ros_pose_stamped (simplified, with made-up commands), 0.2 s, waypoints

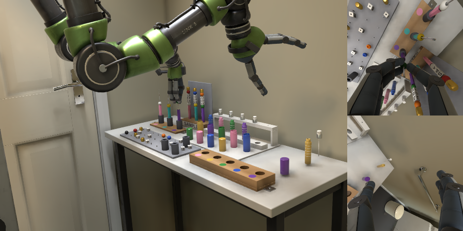R 578 -349 300, 78 -24 -58, 47 -39 79, 126, tips 0 -75 146, 12 74 147, -12 74 147. L 656 225 134, 4 3 -100, 87 49 5, 4, tips 0 11 146, 12 -10 146, -12 -11 147. Base. Camera -174 -952 416, 55 80 -24, 81 -58 -7
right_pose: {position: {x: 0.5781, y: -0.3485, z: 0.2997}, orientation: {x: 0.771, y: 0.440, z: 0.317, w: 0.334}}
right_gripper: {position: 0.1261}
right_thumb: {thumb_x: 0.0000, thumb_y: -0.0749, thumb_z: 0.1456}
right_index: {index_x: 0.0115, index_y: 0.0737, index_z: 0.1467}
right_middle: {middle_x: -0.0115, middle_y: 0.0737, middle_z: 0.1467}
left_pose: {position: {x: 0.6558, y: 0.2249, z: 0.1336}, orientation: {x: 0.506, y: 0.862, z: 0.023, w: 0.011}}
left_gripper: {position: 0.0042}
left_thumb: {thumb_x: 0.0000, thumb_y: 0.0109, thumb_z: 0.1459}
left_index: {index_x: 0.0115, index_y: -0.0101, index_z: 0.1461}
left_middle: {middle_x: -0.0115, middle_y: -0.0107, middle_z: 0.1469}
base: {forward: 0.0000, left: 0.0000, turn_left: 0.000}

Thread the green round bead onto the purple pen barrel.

right_index: {index_x: 0.0115, index_y: 0.0736, index_z: 0.1468}
right_middle: {middle_x: -0.0115, middle_y: 0.0736, middle_z: 0.1468}
left_pose: {position: {x: 0.6556, y: 0.2252, z: 0.1117}, orientation: {x: 0.506, y: 0.862, z: 0.023, w: 0.013}}
left_gripper: {position: 0.0000}
left_thumb: {thumb_x: 0.0000, thumb_y: 0.0060, thumb_z: 0.1437}
left_index: {index_x: 0.0115, index_y: -0.0069, index_z: 0.1447}
left_middle: {middle_x: -0.0115, middle_y: -0.0079, middle_z: 0.1454}
base: {forward: 0.0000, left: 0.0001, turn_left: 0.000}
